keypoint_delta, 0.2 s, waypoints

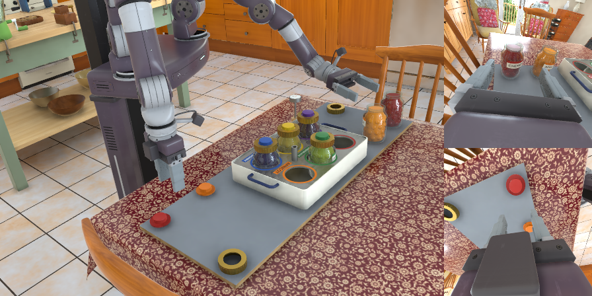R -172 545 856, 0 100 1, -62 -1 78, 53. L 407 557 1307, 57 17 -80, -82 0 -58, 94. Base. Camera 660, -5 48 88, 100 10 0

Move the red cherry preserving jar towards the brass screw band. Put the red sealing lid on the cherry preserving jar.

R470520476502501503496500498 L510500497506500502503500507 B500500500
